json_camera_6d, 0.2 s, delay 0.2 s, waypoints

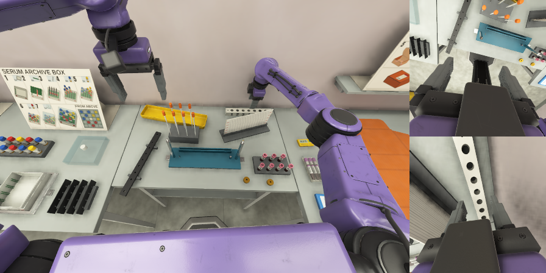R 250 -182 787, 1 43 90, 7 -90 43, 51. L -159 -110 385, 0 56 83, 100 -4 3, 94. Base. Head -3 56. Camera 652, 0 -56 -83
{"right": {"position": [0.250, -0.182, 0.787], "rotation": [-0.998, -0.060, 0.037, 0.070, -0.899, 0.432], "gripper": 0.051}, "left": {"position": [-0.159, -0.110, 0.385], "rotation": [-0.048, -0.830, 0.556, 0.999, -0.040, 0.027], "gripper": 0.094}, "base": [0.000, 0.000, 0.000], "head": [-0.048, 0.979]}

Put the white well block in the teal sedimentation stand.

{"right": {"position": [0.250, -0.175, 0.801], "rotation": [-1.000, -0.025, 0.013, 0.028, -0.906, 0.422], "gripper": 0.051}, "left": {"position": [-0.160, -0.110, 0.384], "rotation": [-0.049, -0.830, 0.556, 0.999, -0.040, 0.028], "gripper": 0.094}, "base": [0.000, 0.000, -0.001], "head": [-0.047, 0.978]}
